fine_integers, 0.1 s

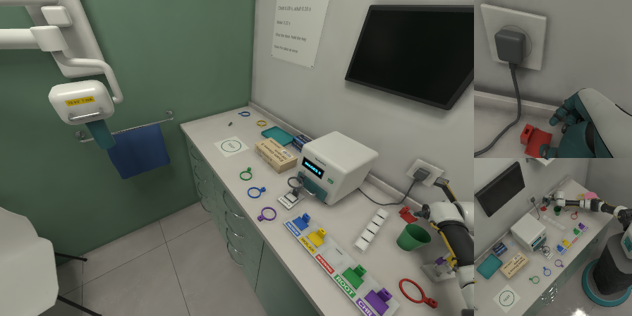R 472 -706 64, 41 14 -90, 33 -94 0, 17, tips 14 24 124, 15 69 125, 6 43 74, -10 40 66, -21 39 59. Base. Camera 76 -9 669, 77 -2 -64, -3 -100 0
47204,-70582,6353,-29486,-4975,-6802,1704,1439,2442,12432,1530,6948,12542,632,4342,7415,-989,4017,6600,-2106,3937,5914,0,0,0

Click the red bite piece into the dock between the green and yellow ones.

47596,-70485,6310,-29488,-4979,-6799,1692,1402,2520,12494,1521,6893,12538,620,4369,7410,-994,4022,6592,-2135,3951,5846,1,2,-2
